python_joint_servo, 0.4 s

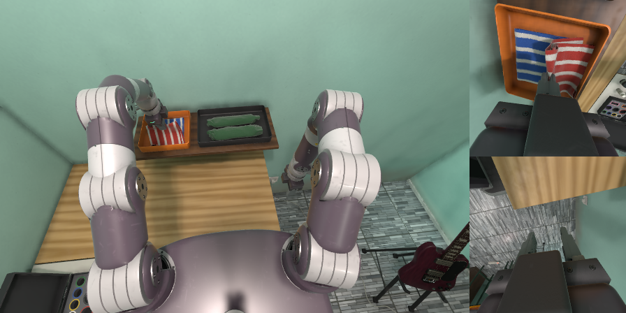R joints 16 44 32 102 92 0 162, 377 -280 1024, 4 -1 -100, 100 0 4, 50. L joints 5 59 -6 73 2 42 -97, 629 236 1195, 20 -1 -98, -98 0 -20, 3. Torso joints 975. Base. Head -6 56. Camera 15 -8 1839, 55 -6 -83, -10 -99 0
right.servo_j([0.281, 0.768, 0.559, 1.774, 1.607, 0.000, 2.828])
right.gripper.move(0.050)
left.servo_j([0.094, 1.033, -0.104, 1.274, 0.040, 0.739, -1.695])
left.gripper.move(0.003)
torso.move(0.975)
base.move(0.000, 0.000, 0.000)
head.move(-0.101, 0.978)

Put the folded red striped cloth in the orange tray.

right.servo_j([0.280, 0.772, 0.553, 1.776, 1.607, 0.000, 2.828])
left.servo_j([0.090, 1.065, -0.111, 1.230, 0.029, 0.743, -1.685])
left.gripper.move(0.001)
base.move(0.000, 0.000, -0.001)
head.move(-0.099, 0.978)
